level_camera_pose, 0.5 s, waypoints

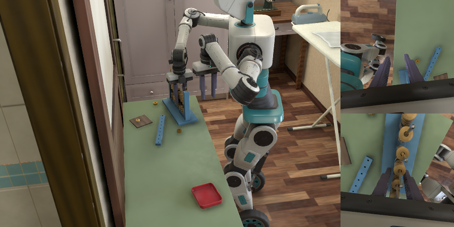R 1 995 1732, 0 100 0, 95 0 32, 35. L 127 832 1484, 0 100 0, -95 0 -32, 39. Base. Camera 1081, -3 53 85, 100 5 0
R500749683500600500595500532035 L532708621500600500405500468039 B500500500

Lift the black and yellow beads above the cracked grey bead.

R500747683500600500595500532000
